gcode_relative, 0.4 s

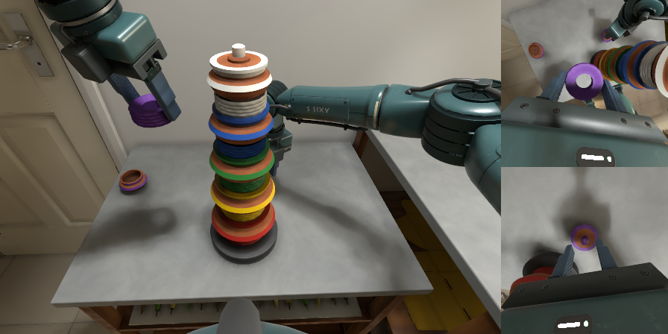R 563 -55 61, 3 2 -100, 50 -87 0, 42. L 443 128 322, 28 -17 -94, -50 -86 0, 65. Base. Camera 113 -3 492, 74 -3 -67, -4 -100 0

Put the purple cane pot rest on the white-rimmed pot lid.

T2 G91 G1 X-5.3 Y-33.5 Z82.4 A0.0 B0.0 C0.0 S55.6
